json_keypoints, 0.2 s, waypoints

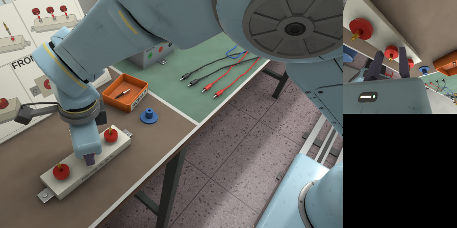R 531 235 49, 0 1 -100, 87 -50 0, 37. Camera 232 410 490, 37 -58 -72, -78 -62 11
{"arm": {"points": [530.7, 234.1, 169.4, 505.7, 249.4, 49.5, 555.4, 220.8, 49.3]}}

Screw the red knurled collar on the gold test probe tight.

{"arm": {"points": [532.8, 241.7, 169.4, 504.2, 243.8, 49.4, 561.5, 242.9, 49.4]}}
